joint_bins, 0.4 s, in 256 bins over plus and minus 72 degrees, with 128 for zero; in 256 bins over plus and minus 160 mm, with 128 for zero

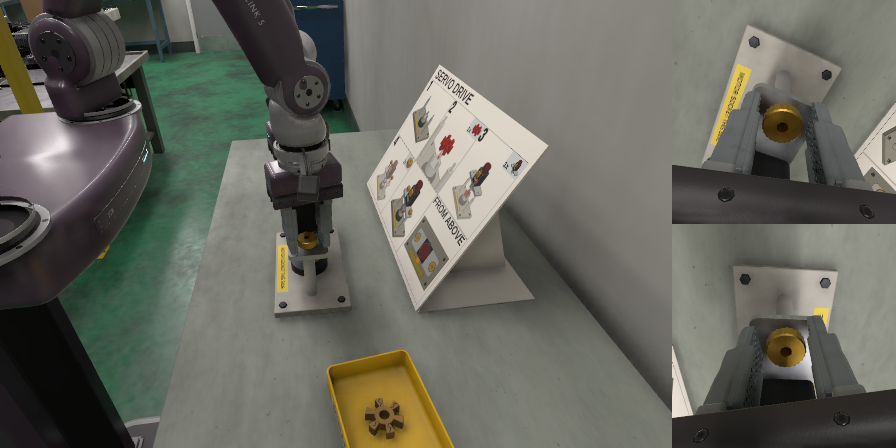R joints -21 21 33 101 0 26 -81, 389 -60 122, -1 0 -100, -98 -21 1, 38. L joints -16 20 32 104 -1 24 -61, 389 96 122, -1 1 -100, 98 21 -1, 38. Torso joints 788. Base. Camera 379 -579 489, 8 83 -55, 99 -12 -4

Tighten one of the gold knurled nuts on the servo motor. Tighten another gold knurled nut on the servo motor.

128 128 128 127 128 128 104 0 128 128 128 128 128 128 153 0 128 128 128 128
